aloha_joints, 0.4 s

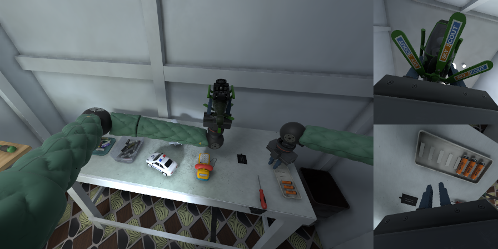R joints 81 63 -100 118 77 -75 -68, 651 -327 69, 1 1 -100, -82 -57 -1, 17. L joints 73 26 -99 106 -110 -102 97, 651 -31 398, 0 0 100, -1 100 0, 57. Torso joints 664. Base. Head 9 39. Camera 148 10 684, 76 13 -64, 16 -99 0
[1.271, 0.459, -1.735, 1.847, -1.928, -1.782, 1.684, 0.52, 1.412, 1.101, -1.747, 2.054, 1.341, -1.312, -1.181, 0.15, 0.664, 0.000, 0.000, 0.000, 0.164, 0.681]

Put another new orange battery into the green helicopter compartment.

[1.270, 0.460, -1.734, 1.845, -1.927, -1.784, 1.687, 0.43, 1.404, 1.267, -1.750, 2.133, 1.336, -1.311, -0.731, 0.15, 0.665, 0.000, 0.000, 0.000, 0.165, 0.680]
